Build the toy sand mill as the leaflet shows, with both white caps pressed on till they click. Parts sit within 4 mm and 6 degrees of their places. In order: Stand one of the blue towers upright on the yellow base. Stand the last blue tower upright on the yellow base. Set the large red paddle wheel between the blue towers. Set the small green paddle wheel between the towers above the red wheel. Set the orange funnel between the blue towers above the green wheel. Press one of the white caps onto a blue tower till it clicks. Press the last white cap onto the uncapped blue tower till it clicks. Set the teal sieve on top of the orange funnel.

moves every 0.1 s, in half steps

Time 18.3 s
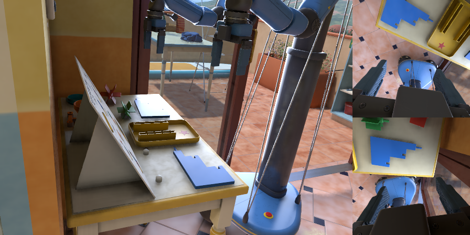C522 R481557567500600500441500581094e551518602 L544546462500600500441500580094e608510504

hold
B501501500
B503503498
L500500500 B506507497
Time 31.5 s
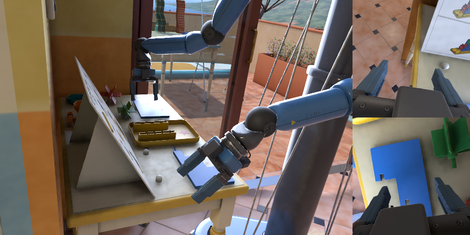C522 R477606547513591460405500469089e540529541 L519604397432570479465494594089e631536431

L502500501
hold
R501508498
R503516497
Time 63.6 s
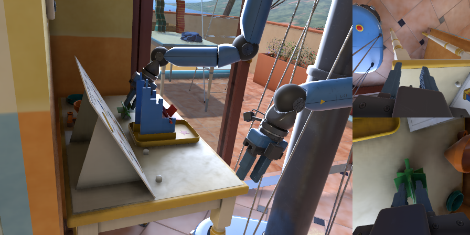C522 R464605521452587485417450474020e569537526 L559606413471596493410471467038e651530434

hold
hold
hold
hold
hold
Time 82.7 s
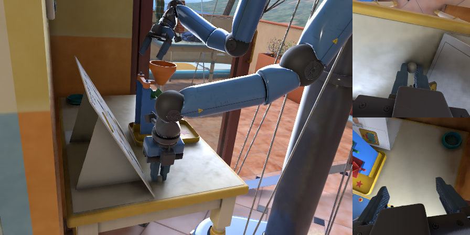C522 R479560554461581456424500565094e563536535 L501615419493598520407500464017e579530420

hold
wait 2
L497484500500500503500
L495466503501498506500
L488444508502496507500
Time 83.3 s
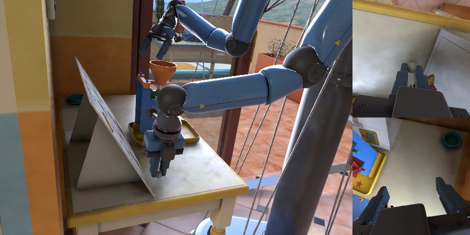C522 R479560554461581456424500565094e563536535 L500610420490597520407498463017e581531420

L479424516502494510500
L470414527503492513500
L462412533504490511500
L457416542505488509500
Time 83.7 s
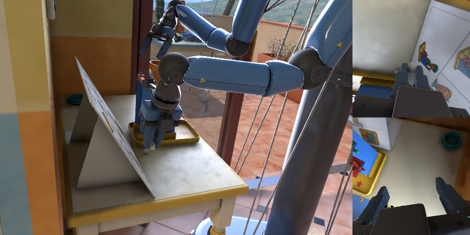C522 R479560554461581456424500565094e563536535 L494594425481596521410491458017e584532422

L453418547504488508500
L455422554502488507500
L457426558503488505500
L461432563503488505500
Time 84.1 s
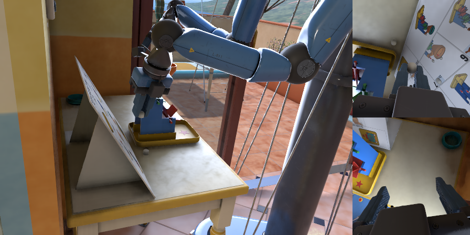C522 R479560554461581456424500565094e563536535 L483574438473594521416488448017e579530425

L461434569503486505500
L464438574503486503500
L469442578504486501500
L474448582503486500500
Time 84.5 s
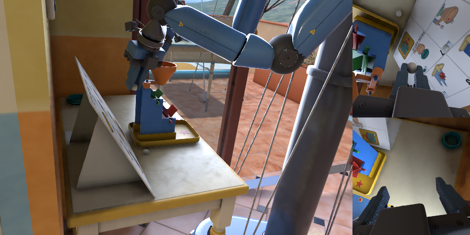C522 R479560554461581456424500565094e563536535 L475561455469593520422487438017e571526431

L477454587503486497500
L485462591502486494500
L492470595504486493500
L502480592502486491500
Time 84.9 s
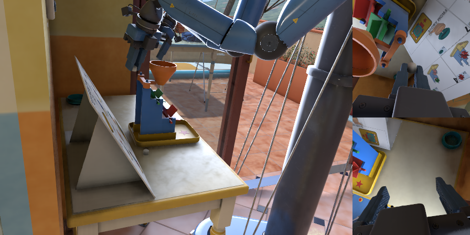C522 R479560554461581456424500565094e563536535 L473554473471594518428491431017e564520441

L508490587500486487500
L513504573497488485500
L514516556497490485500
L512518533499494489500
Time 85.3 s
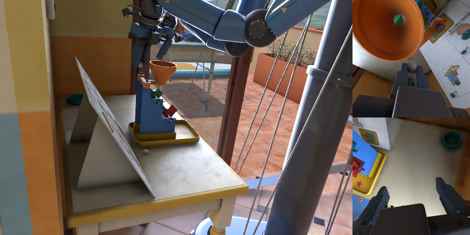C522 R479560554461581456424500565094e563536535 L475555490481597514435498424017e559514450

L507516514499498492500
L503508503499500494500
hold
hold
hold
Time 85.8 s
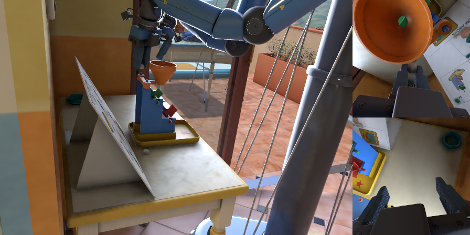C522 R479560554461581456424500565094e563536535 L476557491484598514435500424017e558512451

L500502500
L500506500
L500508500
L500508500
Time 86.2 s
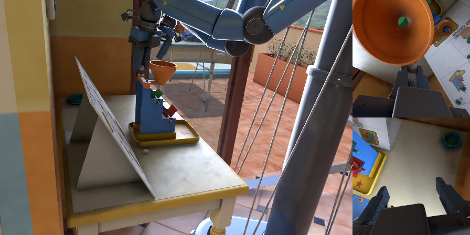C522 R479560554461581456424500565094e563536535 L476558491484598513435500424017e558512451

L502510501
L503510500
L501510498
L500510500
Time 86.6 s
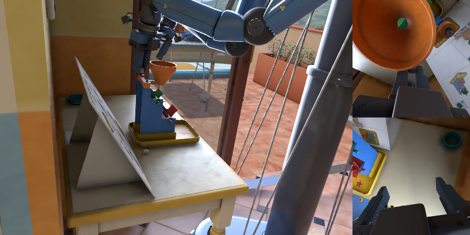C522 R479560554461581456424500565094e563536535 L476560491484598513435500424017e558512451

L500510500
L500510500
L500508500
L501506498
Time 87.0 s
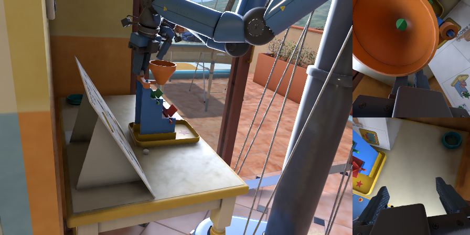C522 R479560554461581456424500565094e563536535 L476562491484598514435500424017e558513451

hold
hold
hold
L500500500
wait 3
L500500500500500500515
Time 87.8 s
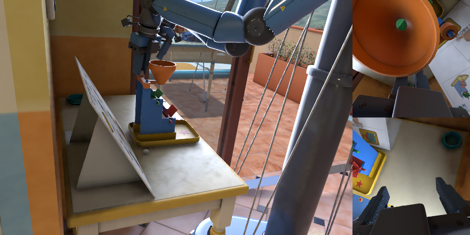C522 R479560554461581456424500565094e563536535 L476562491484598514435500424017e558513451

L500500500500500500510
hold
hold
L500498500
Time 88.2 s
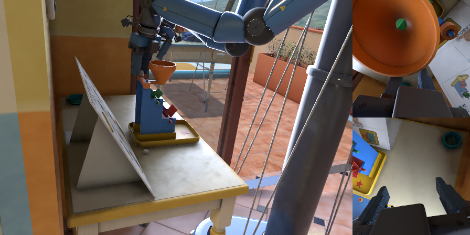C522 R479560554461581456424500565094e563536535 L476562491484598514435500424032e558513451

L501492498
L504480498
L505464497
L492454488
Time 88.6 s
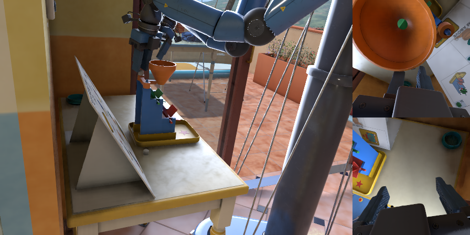C522 R479560554461581456424500565094e563536535 L477558491484598514435500424027e558513451

L461454468
L440466448500500500511
L434488432
L441508420
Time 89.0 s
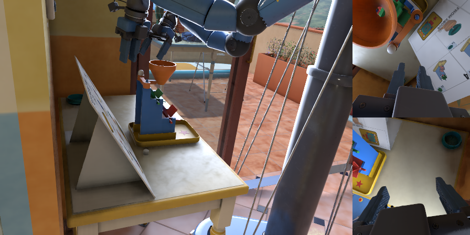C522 R479560554461581456424500565094e563536535 L466551481484598514435500424027e550506448

L460522413
L484536412
L517550420500498500500
L540558432
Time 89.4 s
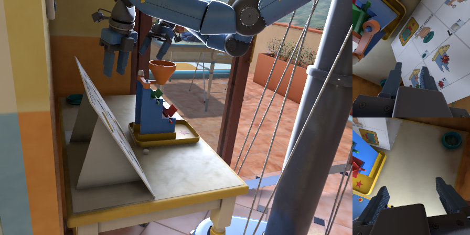C522 R479560554461581456424500565094e563536535 L461559462485598514435501424038e549507439

L556564448
L565570463
L567572475
L565576484
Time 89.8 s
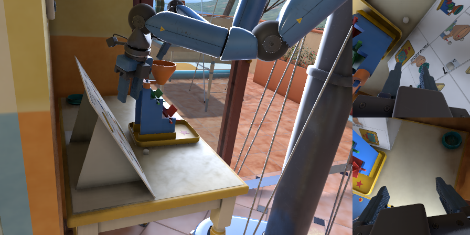C522 R479560554461581456424500565094e563536535 L473572453484598514436500424038e563521433

L560582490
L551584495
L540584499
L527580502
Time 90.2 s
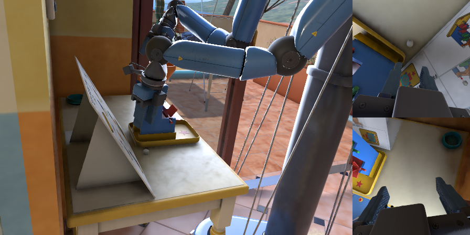C522 R479560554461581456424500565094e563536535 L486593451484598513436500424038e574527432

L515568504
L505552504
L500534503
L502518501
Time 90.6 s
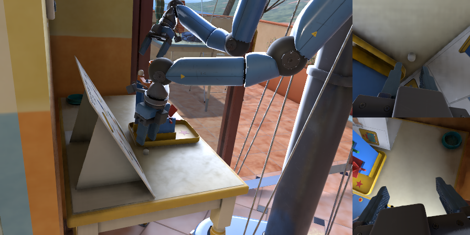C522 R479560554461581456424500565094e563536535 L488604452485598513436500424038e574527432

hold
hold
L500500500
hold
L500500500
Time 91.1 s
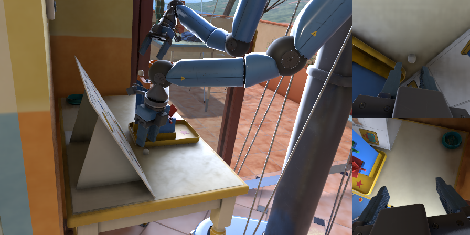C522 R479560554461581456424500565094e563536535 L488606452484598513436500424038e573527432

L500502500
L500510503
L499522504
L496532505
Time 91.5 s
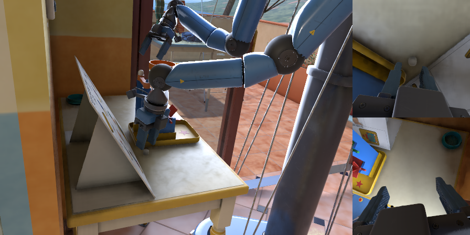C522 R479560554461581456424500565094e563536535 L488610452485598513436500424038e572526433

L495534503
L497526503
L499516502
hold
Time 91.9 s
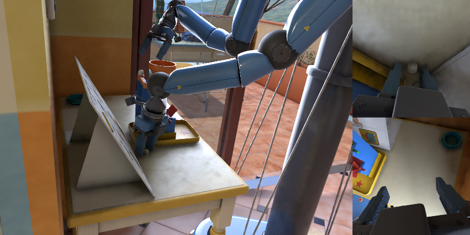C522 R479560554461581456424500565094e563536535 L487615453485598513436500424038e568524434

hold
L501500498500500500470
hold
hold
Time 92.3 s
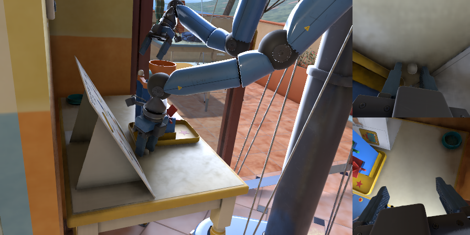C522 R479560554461581456424500565094e563536535 L488615453485598513436500424031e568524433

hold
hold
hold
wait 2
L497484497
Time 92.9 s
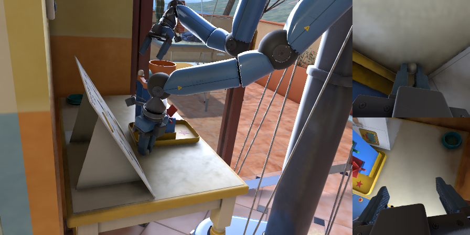C522 R479560554461581456424500565094e563536535 L487615453485598513436500424017e568524433

L492464494500502500500
L483442489500510500500
L476422488498518499500
L467408493498524499500
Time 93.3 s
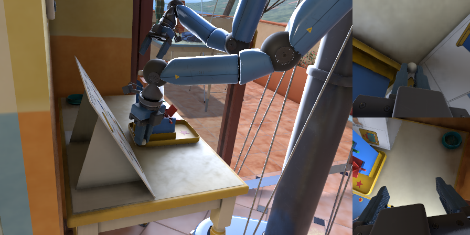C522 R479560554461581456424500565094e563536535 L484603451485598514430500428017e569525432

L462404499498530499500
L462408508497534497500
L466414513497536497500
L476422519498536499500
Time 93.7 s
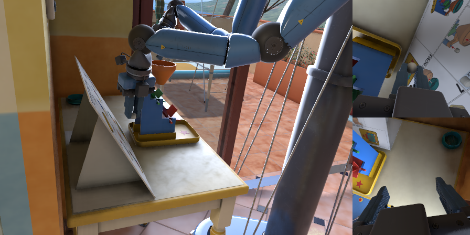C522 R479560554461581456424500565094e563536535 L476583452490598515414499448017e561519433

L484426523501536498500
L491432526501536498500
L499436530500536500500
L509442533500536500500
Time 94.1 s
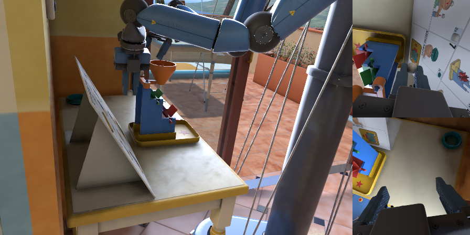C522 R479560554461581456424500565094e563536535 L474567458495598518403500474017e556514435

L518446535501536498500
L526454537501536498500
L532462540503536500500
L538476539503534500500
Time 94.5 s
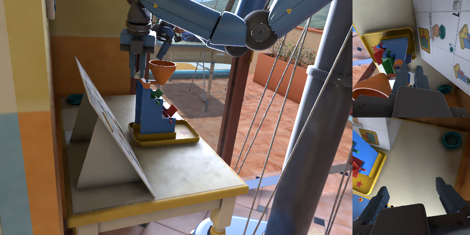C522 R479560554461581456424500565094e563536535 L479557466500598519400500502017e556514439

L540490536503530500500
L528502526503520500500
L514510514
L506510505501502498500
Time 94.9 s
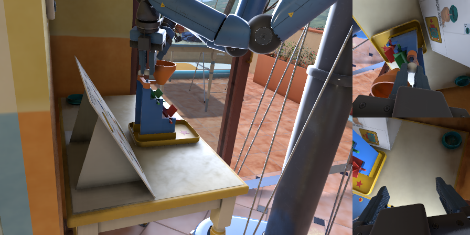C522 R479560554461581456424500565094e563536535 L485556472503598520401500517017e559516440

hold
hold
hold
hold
L500504500
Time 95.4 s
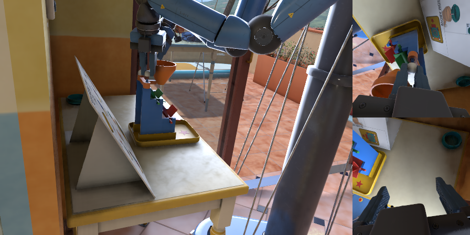C522 R479560554461581456424500565094e563536535 L485557472504598521402500518017e559516440

L500508500
L500510500
L498510499
L498510499
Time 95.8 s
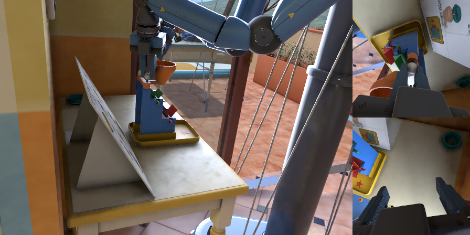C522 R479560554461581456424500565094e563536535 L485559472504598521402500517017e559517440

L500510500
L503510500
L503510500
L500510500
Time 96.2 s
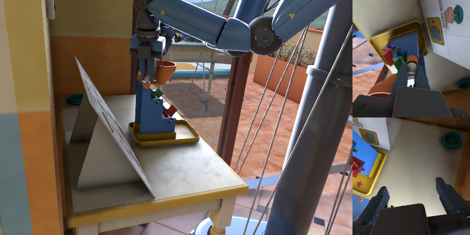C522 R479560554461581456424500565094e563536535 L485561472504598521402500517017e560517440

L500508500
L500506500
hold
hold
L500500500
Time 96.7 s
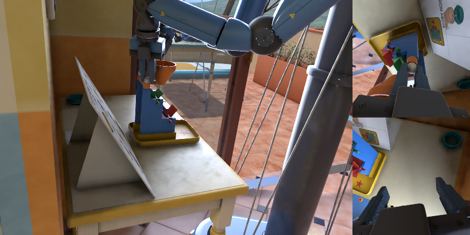C522 R479560554461581456424500565094e563536535 L485562472504598521402500517017e560517440

hold
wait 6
L500500500500500500515
L500500500500500500510
hold
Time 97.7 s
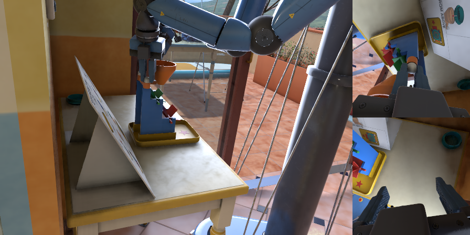C522 R479560554461581456424500565094e563536535 L485562472504598521402501517017e559517440

hold
hold
hold
R497500500 L500498500
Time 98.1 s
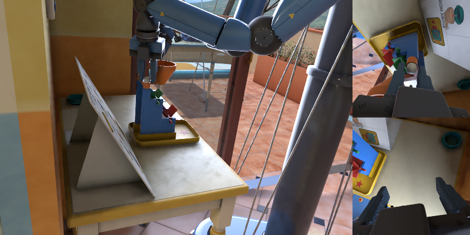C522 R479560554461581456424500565094e563536535 L485562472504598521402500517027e559517440

R489508501500502500500 L501494498
R476518501501506498500 L500486497
R462528502501516496500 L498470496
R451536506502526494500 L502456488500500503500
